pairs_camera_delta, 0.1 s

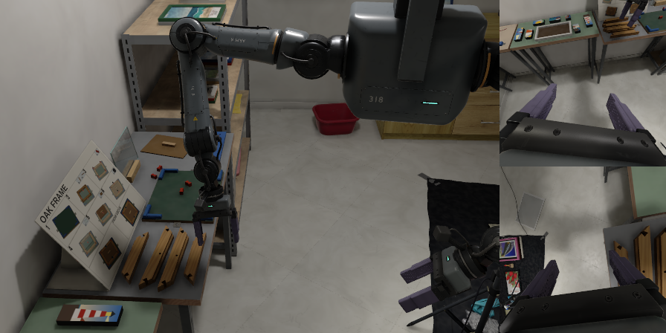R -90 207 1331, 13 97 22, -99 10 12, 94. L 332 258 975, -72 51 46, 32 -34 88, 94. Base. Camera 1061, -2 -83 -56

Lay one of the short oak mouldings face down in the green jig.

R: position x=-30 y=-13 z=+32 rotation rx=+0.4 ry=-0.3 rz=+2.7 | L: position x=+0 y=+0 z=+0 | base forward=+0 left=+0 turn_left=+0.0
